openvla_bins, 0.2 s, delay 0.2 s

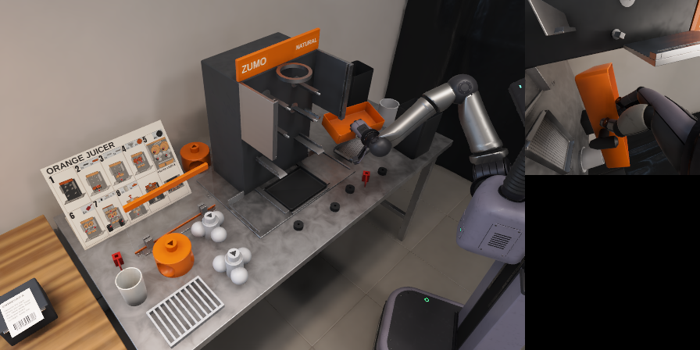R 352 -157 1440, 15 7 99, -50 -86 14, 0, tips 13 32 104, 18 43 105, 4 44 105, -10 46 101. Base. Camera 1775, 0 -74 -68

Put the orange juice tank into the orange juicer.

118 148 99 126 123 122 0 128 128 128 128 128 128 128 128 128 128 128 128 128 128 128
